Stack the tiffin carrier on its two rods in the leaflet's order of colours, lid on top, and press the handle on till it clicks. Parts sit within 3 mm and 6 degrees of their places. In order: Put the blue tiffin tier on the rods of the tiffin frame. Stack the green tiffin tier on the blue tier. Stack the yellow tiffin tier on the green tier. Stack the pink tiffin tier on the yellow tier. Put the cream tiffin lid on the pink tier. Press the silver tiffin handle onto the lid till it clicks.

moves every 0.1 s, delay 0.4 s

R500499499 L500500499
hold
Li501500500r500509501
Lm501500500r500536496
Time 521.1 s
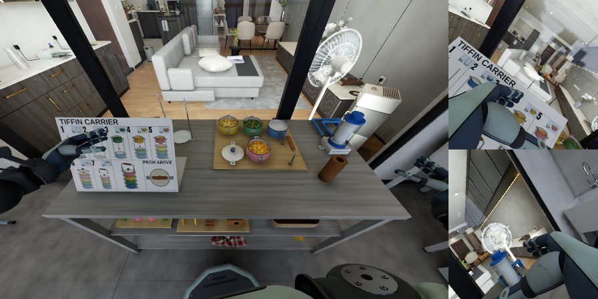C546 R635584320464506593593490536081t513490603i518589604m503590605r489590602e614537231 L415569330584509554555488417081t513510603i518411604m503411605r489410602e374582218 E490546

R500500499 Li502500500m502500500r502554473
Lr502544457
L500499499r502520462
hold
Lr500501494
Lr500499496
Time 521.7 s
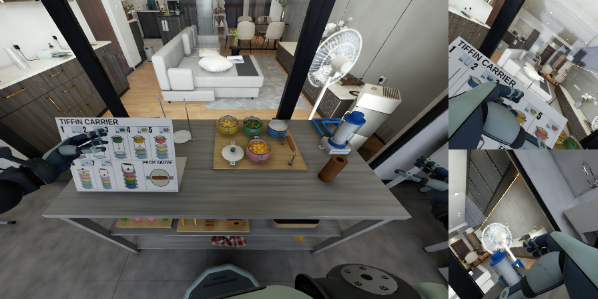C546 R635584320464506593593490536081t513490603i518589604m503590605r489590602e614537231 L415569330584509554555488417081t513510603i519411604m504411605r489447596e374582218 E490546

R500497499 L500497499r500499497
R500491499e500492500 L500492499e500492500
R500484499e501484500 L500484499e500484500
R500477499e501478500 L500477499e500477500
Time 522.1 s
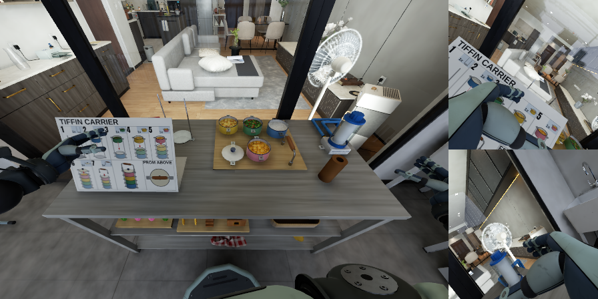C546 R635584320464506593593490536081t513490603i518589604m503590605r489590602e614537231 L415569330584509554555488417081t513511603i520411604m505411605r491467559e374582218 E490546

R500473499e498474499 L500473499e500475501
R500472499e497474499 L500472499e500475501
R500476499e499477500 L499475499e500477500
R500478499e500478500 L500478499e500478500
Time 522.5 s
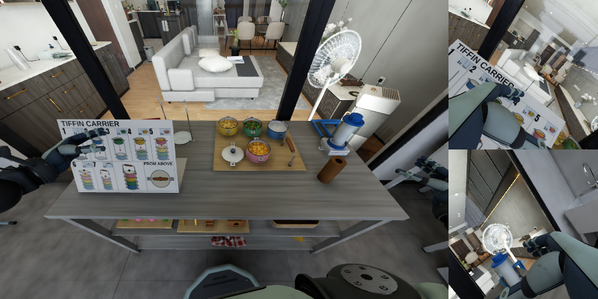C546 R635583320464506593593490536081t513490603i518589604m503590605r489590602e614536230 L415569330584509554555488417081t513511603i520411604m505411605r491466556e374582218 E490546

R500478499e500479500 L500478499e500479500
R500478499e500479500 L500478499e500479500
R500479499e500479500 L500478499e500479500
R500481499e501481501 L500481499e500480500
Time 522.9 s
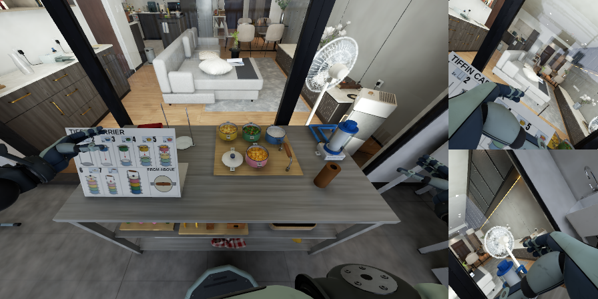C546 R635582320464506593593490536081t513490603i518589604m503590605r489590602e613535230 L415567330584509554555488417081t513511603i520411604m505411605r491466556e374581218 E490546

R500486500e504485502 L500486499e501483498
R500493500e504492502
hold
hold
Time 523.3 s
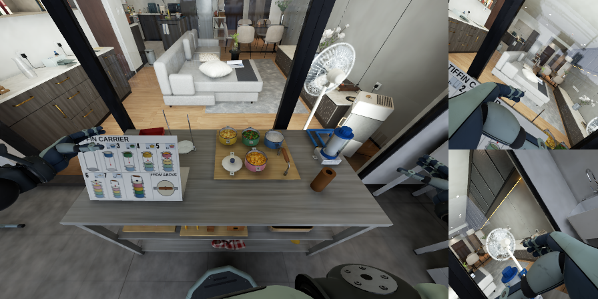C546 R635582320464506593593490536081t513490603i518589604m503590605r489590602e613535230 L415567330584509554555488417081t513511603i520411604m505411605r491466556e374581218 E490546

hold
hold
hold
B501499495
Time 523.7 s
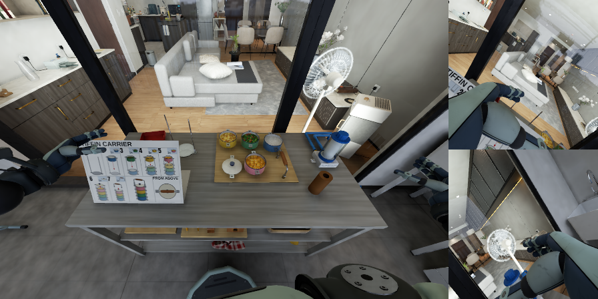C546 R635584320464507593593490536081t513490603i518589604m503590605r489590602e614537231 L415570330584509554555488417081t513511603i520411604m505411605r491466556e374582218 E490546

B502497487
B503494476
B504491466
B505489457
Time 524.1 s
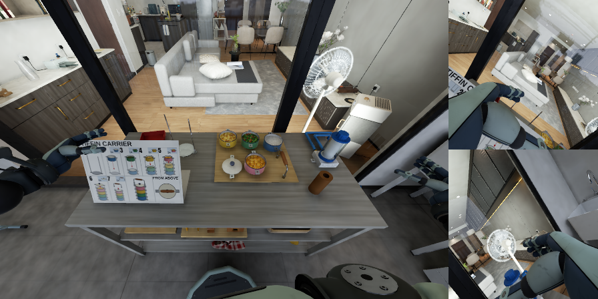C546 R635584320464506593593490536081t513490603i518589604m503590605r489590602e614537231 L415569330584509554555488417081t513511603i520411604m505411605r491466556e374582218 E490546

B506487449
R501500499 B507486441
B507484434
B508482428
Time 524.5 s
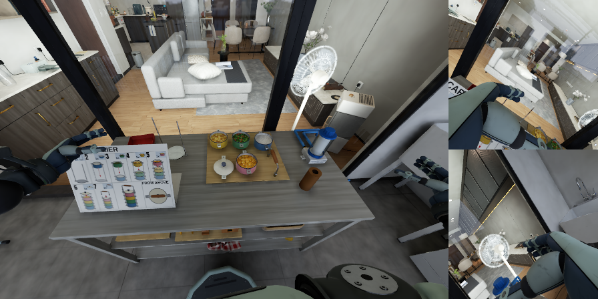C546 R635584320464506593593490536081t513490603i518589604m503590605r489590602e614537232 L415569330584509554555488417081t513511603i520411604m505411605r491466556e374582216 E490546

B509481424
B509480420
B509479418
B509479417
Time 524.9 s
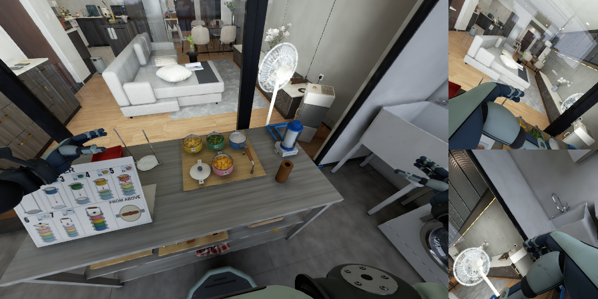C546 R635584320464506593593490536081t513490603i518589604m503590605r489590602e613537233 L415569330584509554555488417081t513511603i520411604m505411605r491466556e374582214 E490546

B509479417
B509479417
B509480420
B509481425
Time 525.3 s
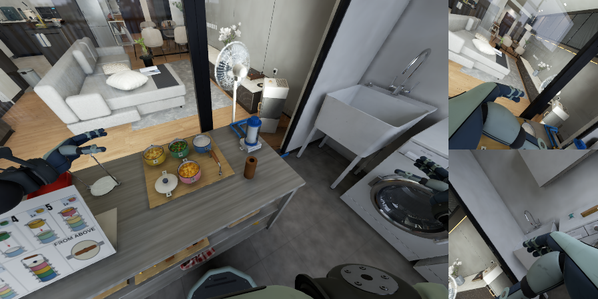C546 R635584320464506593593490536081t513490603i518589604m503590605r489590602e613537233 L415569330584509554555488417081t513511603i520411604m505411605r491466556e374582213 E490546

B508483430
B507484435
B506486442
B506487450
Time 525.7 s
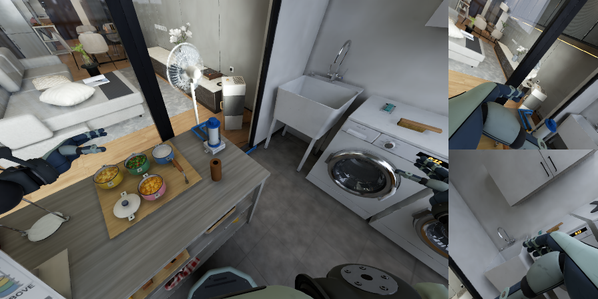C546 R635584320464506593593490536081t513490603i518589604m503590605r489590602e614537231 L415569330584509554555488417081t513511603i520411604m505411605r491466556e374582218 E490546

B505490459
B504492467
B503495477
B502497487
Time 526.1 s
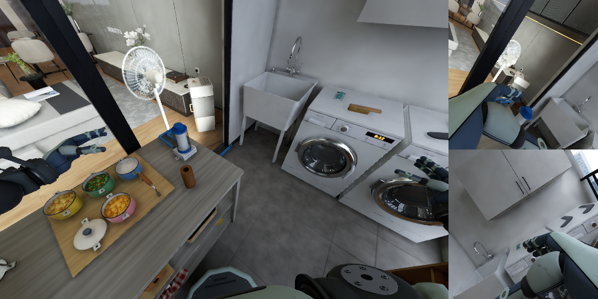C546 R635584320464506593593490536081t513490603i518589604m503590605r489590602e613537232 L415569330584509554555488417081t513511603i520411604m505411605r491466556e374582215 E490546

hold
hold
hold
hold
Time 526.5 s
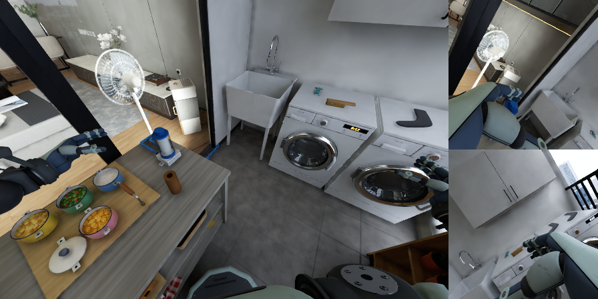C546 R635584320464506593593490536081t513490603i518589604m503590605r489590602e613537231 L415569330584509554555488417081t513511603i520411604m505411605r491466556e374582217 E490546

hold
E501500
E514498
E539493
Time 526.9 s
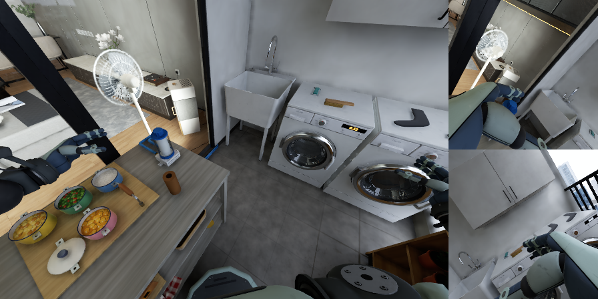C546 R635584320464506593593490536081t513490603i518589604m503590605r489590602e614537231 L415569330584509554555488417081t513511603i520411604m505411605r491466556e374582218 E490546

E572487
E605481
E630476
E645474
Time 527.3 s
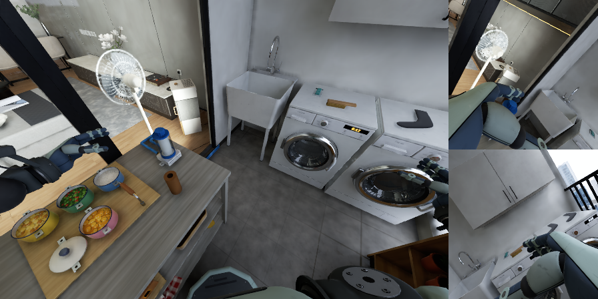C546 R637584316467506594594490534081t513490603i518589604m503590605r489590602e614537228 L418569332585509552553488416081t513511603i520411604m505411605r491466556e374582221 E492546

E648473
E638475
E616479
E585485
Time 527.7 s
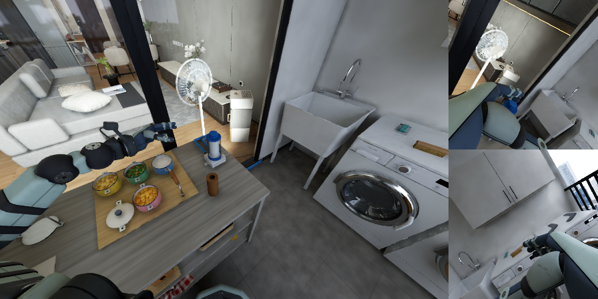C542 R660585250509506599599490491081t513490603i518589604m503590605r489590602e601538180 L467571357599509511512488401081t513511603i520411604m505411605r491466556e380584275 E517541

hold
hold
hold
hold
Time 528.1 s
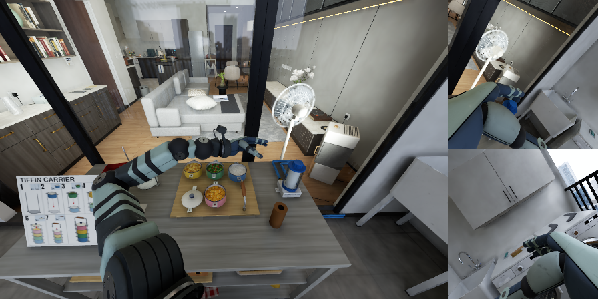C536 R644587161561506579579490439081t513490603i518589604m503590605r489590602e557540133 L539572355589509456457488410081t513511603i520411604m505411605r491466556e422585331 E549535

hold
hold
hold
hold
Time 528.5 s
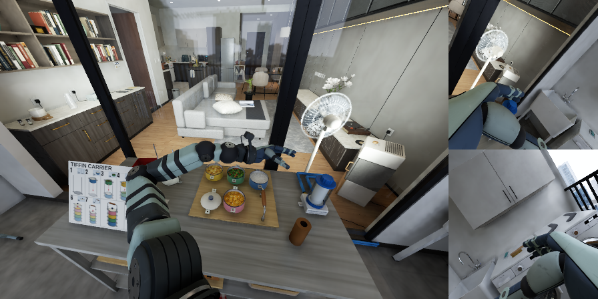C534 R634587144570506571571490430081t513490603i518589604m503590605r489590602e544540127 L553573349584509446447488416081t513511603i520411604m505411605r491466556e434586340 E556534

L500501499499501501500
L503503499496502502500
L507507499492503504500
L510511499488504506500
L512514499485505508500
L513517500482505511500
L514521501479504514500
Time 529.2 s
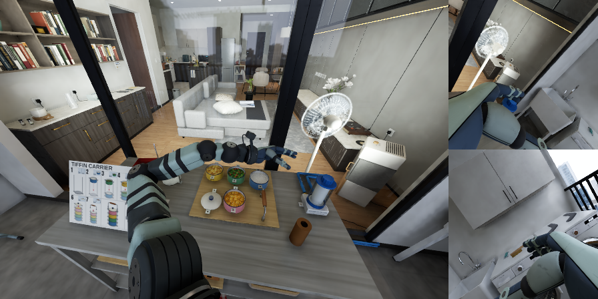C534 R634587144570506571571490430081t513490603i518589604m503590605r489590602e544540127 L554574349583509445446486417081t513511603i520411604m505411605r491466556e435585340 E556534

L513524503477503517500e522467508
L511527506476501520500e526463506
L508527510476498523500e530461504
L505527513476495525500e532461501
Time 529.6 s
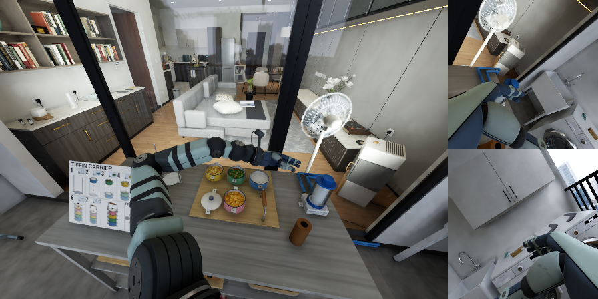C534 R634587144570506571571490430081t513490603i518589604m503590605r489590602e544540127 L560580348577506437444458428081t513511603i520411604m505411605r491466556e439577343 E556534

L501525516477492527500e535460498
L497521520480489528500e537461494
L494515523483487529500e539463491
L491509525486484529500e541465487
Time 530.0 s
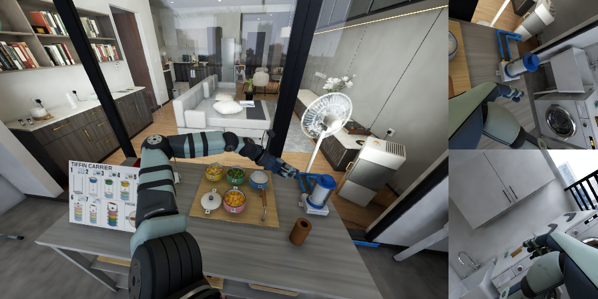C534 R634587144570506571571490430081t513490603i518589604m503590605r489590602e544541127 L564592352575506434463422450081t513511603i520411604m505411605r491466556e450562346 E556534

L486506527489482529500e541468484
L477506532493482531500e542474484
L468505537497482532500e543481484
L462500542500479531500e540487484
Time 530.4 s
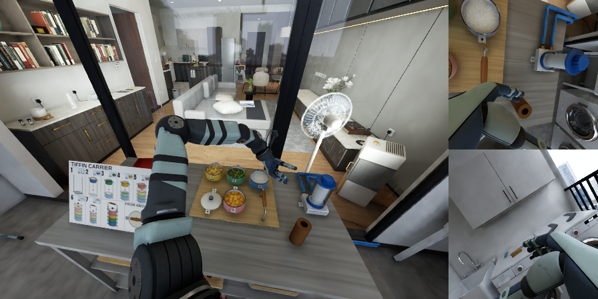C534 R634587144570506571571490430081t513490603i518589604m503590605r489590602e544540127 L563600360579518442500404471081t513511603i520411604m505411605r491466556e465546344 E556534

L460491545504473528500e534491485
L461483543507469523500e527493487
L465478537508469518500e521495489
L471477529508473514500
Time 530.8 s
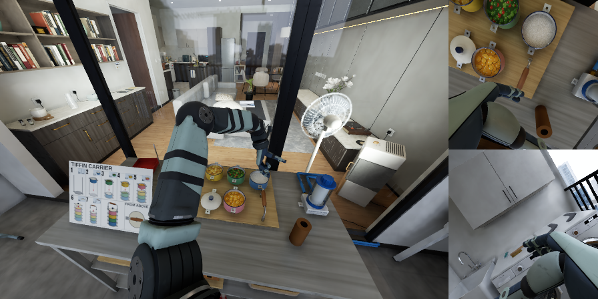C534 R634587144570506571571490430081t513490603i518589604m503590605r489590602e544540127 L552605376576552462553416490081t513511603i520411604m505411605r491466556e482534338 E556534

L478478521507479511500
L485483514506485507500
L491489508504491504500
L496495503502496502500
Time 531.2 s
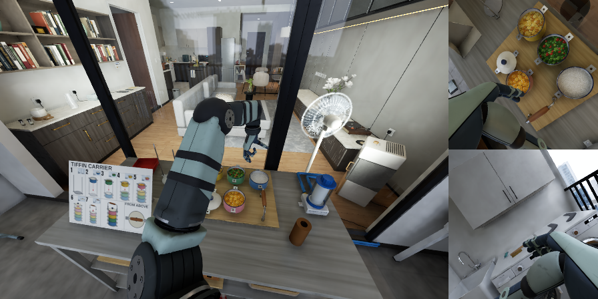C534 R634587144570506571571490430081t513490603i518589604m503590605r489590602e544540127 L536598395564577499576436513081t513511603i520411604m505411605r491466556e494531332 E556534

hold
hold
hold
hold
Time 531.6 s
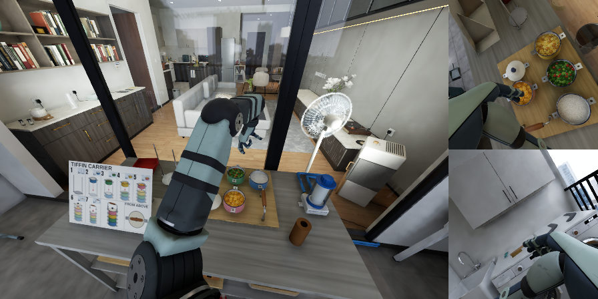C534 R634587144570506571571490430081t513490603i518589604m503590605r489590602e544540127 L531592401555582516578443523081t513511603i520411604m505411605r491466556e498530330 E556534

hold
L497499499
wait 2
L499500500
hold
L500503502t500497501i500505501m500503500
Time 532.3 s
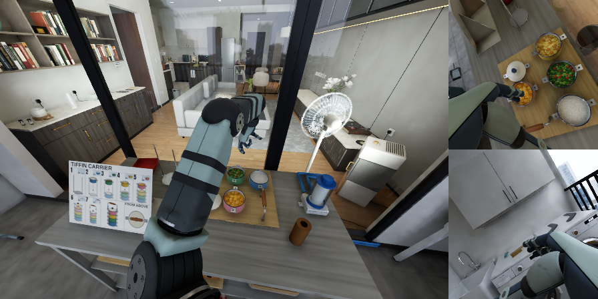C534 R634587144570506571571490430081t513490603i518589604m503590605r489590602e544540127 L530592400555582516579443523081t513511603i520411604m505411605r491466556e498530329 E556534

L502508506t500494501i500509501m500506500
L504518512t500491501i500511501m500509500
L507531517t500490500i500511500m500510500
L508543519500500499500t500490500i500510500m500511500
L506550516t500489500i500511500m500511500
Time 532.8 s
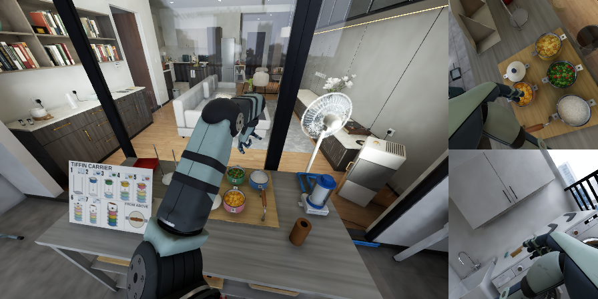C534 R634587144570506571571490430081t513490603i518589604m503590605r489590602e544540127 L530592401555582516579443523081t513510603i520412605m505411605r491466556e499531330 E556534

L503554510t500489500i500511500m500511500
L500556504t500488500i500511500m500511500
L499555500t500489500i500505500m500511500
L499552499t500491500i500505500m500505500
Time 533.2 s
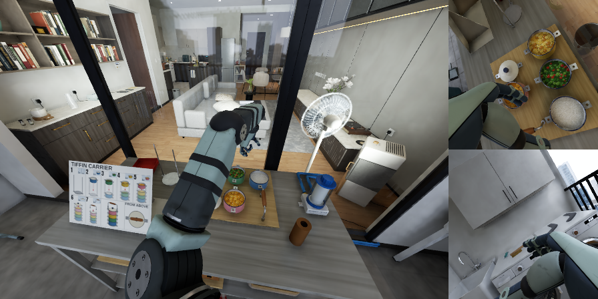C534 R634587144570506571571490430081t513490603i518589604m503590605r489590602e544540127 L534604407555582516579443523061t513498604i520427605m505423605r491466556e502541336 E556534

L499545499t500497500m500505500
L499533500t500497500
L499519499t500494499i500505499m500505499r500500499
L499507499t499500500i500501500m500501500
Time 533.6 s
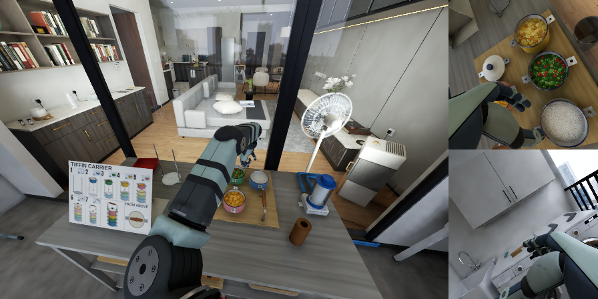C534 R634587144570506571571490430081t513490603i518589604m503590605r489590602e544540127 L535625410555582516578443523037t513487605i520438606m505435605r491466556e503553342 E556534

L499501499t499500500
Lt500501500i500498500
hold
L500502499r500500501
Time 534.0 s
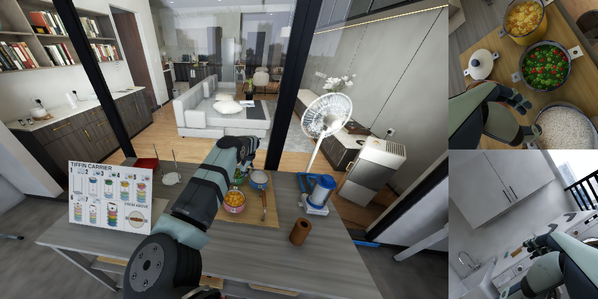C535 R634587144570506571571490430081t513490603i518589604m503590605r489590602e544540127 L535642410555582516578442523026t513480605i520442606m505441605r491466556e503561344 E556534

L501507499
L503514499499500500500
L504521499
L504525499
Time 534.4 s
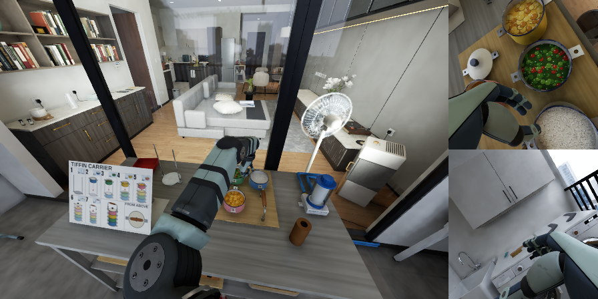C534 R634587144570506571571490430081t513490603i518589604m503590605r489590602e544540127 L535643410555582517578442523024t512479604i520442605m505442605r491466555e503562344 E556534

L502525500
L500521500
L499517499
L498511499
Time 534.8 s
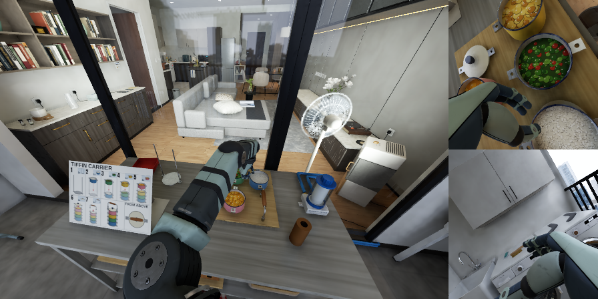C534 R634587144570506571571490430081t513490603i518589604m503590605r489590602e544540127 L536649409555582516578443524024t512479604i520442605m505442605r491466556e505567345 E556534

L498505499
hold
hold
hold
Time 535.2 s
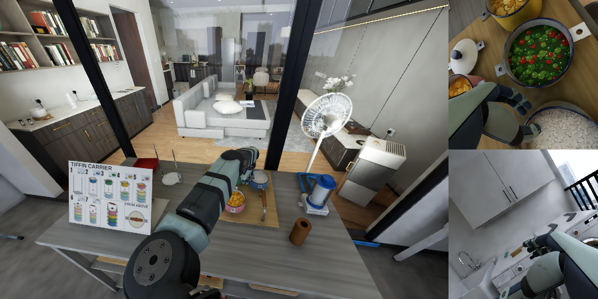C534 R634587144570506571571490430081t513490603i518589604m503590605r489590602e544540127 L537658409555582516578443524024t512479604i520442605m505442605r491466556e506575345 E556534

hold
hold
L500499500
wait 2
L499499499
hold
Lt500498500i500502500m500503500
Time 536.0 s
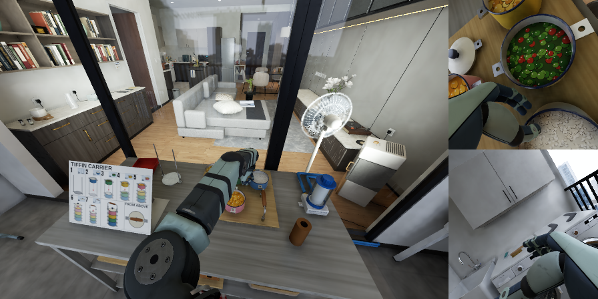C534 R634587144570506571571490430081t513490603i518589604m503590605r489590602e544540127 L537659409555582516578443524024t512479604i520442605m505442605r491466556e506576345 E556534

Lt500496500i500504500m500505500
Li500504500m500505500
Lt500496500i500505500m500505500
Lt500497500i500505500m500505500
Lt500497500i500505500m500505500
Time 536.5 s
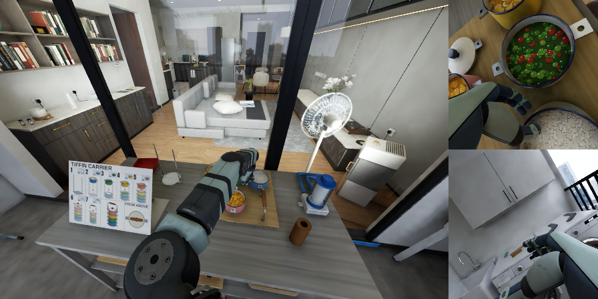C534 R634587144570506571571490430081t513490603i518589604m503590605r489590602e544540127 L537659409555582516578443524024t512479604i520442605m505442605r491466556e506576345 E556534

Lt500497500i500505500m500505500
Lt500496500i500505500m500505500
Lt500496500i500505500m500505500
Lt500501500i500505500m500501500
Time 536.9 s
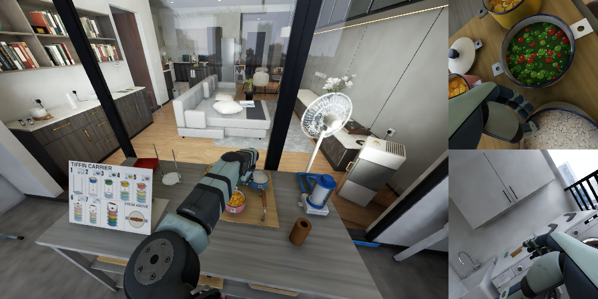C534 R634587144570506571571490430081t513490603i518589604m503590605r489590602e544540127 L537659409555582516578443524013t513474604i520448605m505449605r491466556e506576345 E556534

Lt500497499i500501499m500502498r500500499
Lt501491497i499502498m500504497r500500498
Lt501485495i499504498m500506497r500500497
hold
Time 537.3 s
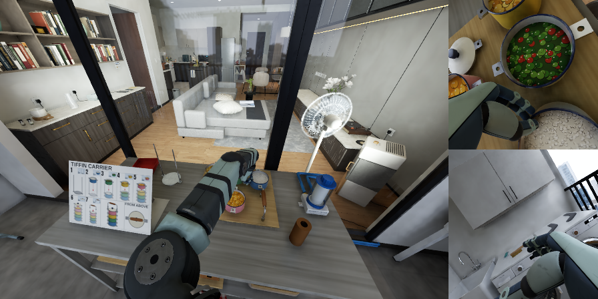C534 R634587144570506571571490430081t513490603i518589604m503590605r489590602e544540127 L537659409555582516578443524006t513472604i520453606m505454606r491466556e506576345 E556534

Lr500500498
Lt500489496m499507496r500500498
Lt500490497r500500498
Lr500500498
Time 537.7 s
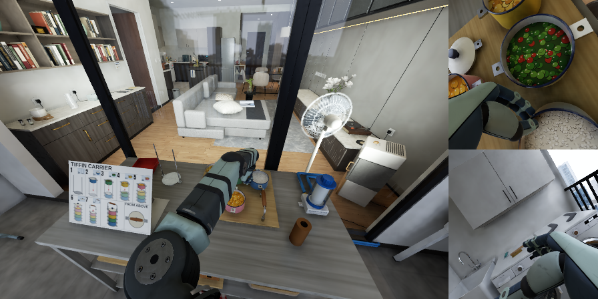C534 R634587144570506571571490430081t513490603i518589604m503590605r489590602e544540127 L537659409555582516578443524004t513471604i520455605m506455605r491466555e506576345 E556534

L499497499
L499491499m499507497r500499498
L499484500
L499477500500501499500
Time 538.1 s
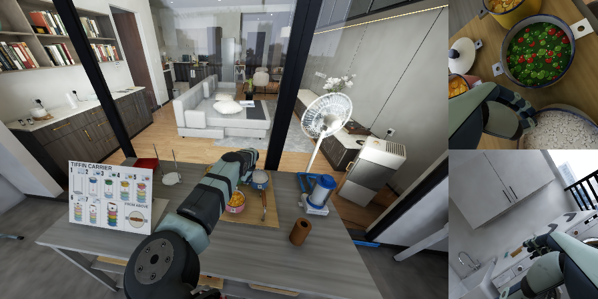C534 R634587144570506571571490430081t513490603i518589604m503590605r489590602e544540127 L537659409555582516579443524001t513469604i520456605m506455605r491466551e506576345 E556534

L498474499r500499498
L499478499
L499485499
hold
